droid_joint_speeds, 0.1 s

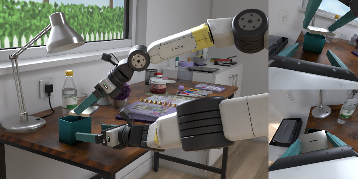R joints 3 75 29 45 129 -23 13, 971 -5 134, 69 21 -69, 30 -96 0, 103. L joints 25 99 60 72 163 45 -66, 926 9 54, 98 -14 -17, -14 -99 -1, 110. Camera 242 908 453, 49 -84 -21, -86 -51 3

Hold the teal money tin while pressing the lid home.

[0.00, 0.00, 0.00, 0.00, 0.00, 0.00, 0.00, 0.17, -0.31, 0.10, 0.03, -0.72, -0.06, -0.38, 0.17, 0.00]
